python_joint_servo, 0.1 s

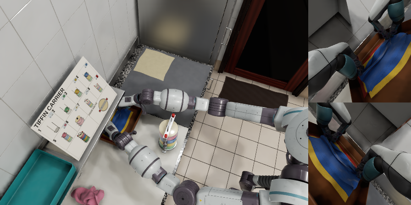R joints 86 10 -37 46 34 -35 -8, 1103 -84 46, 43 1 -90, 82 41 39, 0, tips 18 44 152, 29 58 153, 6 61 155. L joints 89 14 -47 46 40 -32 -4, 1106 102 47, 44 -1 -90, -82 41 -40, 0, tips 20 -45 153, 31 -59 154, 6 -58 153. Torso joints 444. Base. Camera 556 588 1519, 20 -47 -86, -92 -40 0
right.servo_j([1.503, 0.169, -0.649, 0.803, 0.588, -0.615, -0.143])
right.gripper.move(0.000)
right.move_thumb(0.018, 0.044, 0.152)
right.move_index(0.029, 0.058, 0.153)
right.move_middle(0.006, 0.061, 0.155)
left.servo_j([1.550, 0.240, -0.829, 0.800, 0.702, -0.551, -0.074])
left.gripper.move(0.000)
left.move_thumb(0.020, -0.045, 0.153)
left.move_index(0.031, -0.059, 0.154)
left.move_middle(0.006, -0.058, 0.153)
torso.move(0.444)
base.move(0.000, 0.000, 0.000)

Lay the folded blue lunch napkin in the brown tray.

right.gripper.move(0.014)
right.move_thumb(0.021, 0.036, 0.153)
right.move_index(0.030, 0.077, 0.155)
right.move_middle(0.006, 0.077, 0.154)
left.gripper.move(0.016)
left.move_thumb(0.021, -0.036, 0.153)
left.move_index(0.030, -0.077, 0.155)
left.move_middle(0.006, -0.078, 0.155)
